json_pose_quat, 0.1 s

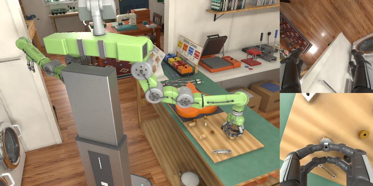R 220 -715 40, -1 0 -100, 35 94 0, 11, tips 19 -13 131, 18 14 131, -18 7 131, -18 -6 131. L 332 790 305, 49 23 -84, -87 19 -45, 126, tips 18 74 147, 18 -74 147, -18 -74 147, -18 74 147. Base. Camera -885 -552 966, 79 31 -52, 33 -94 -5
{"right": {"position": [0.220, -0.715, 0.040], "rotation": [0.003, -0.175, -0.984, -0.001], "gripper": 0.011, "thumb": [0.019, -0.013, 0.131], "index": [0.018, 0.014, 0.131], "middle": [-0.018, 0.007, 0.131], "ring": [-0.018, -0.006, 0.131]}, "left": {"position": [0.332, 0.790, 0.305], "rotation": [0.272, -0.631, 0.723, -0.076], "gripper": 0.126, "thumb": [0.018, 0.074, 0.147], "index": [0.018, -0.074, 0.147], "middle": [-0.018, -0.074, 0.147], "ring": [-0.018, 0.074, 0.147]}, "base": [0.000, 0.000, 0.000]}

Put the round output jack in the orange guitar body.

{"right": {"position": [0.220, -0.715, 0.039], "gripper": 0.000, "thumb": [0.019, -0.007, 0.127], "index": [0.018, 0.004, 0.125], "middle": [-0.018, -0.003, 0.124], "ring": [-0.018, 0.004, 0.124]}, "left": {"position": [0.331, 0.790, 0.306]}}
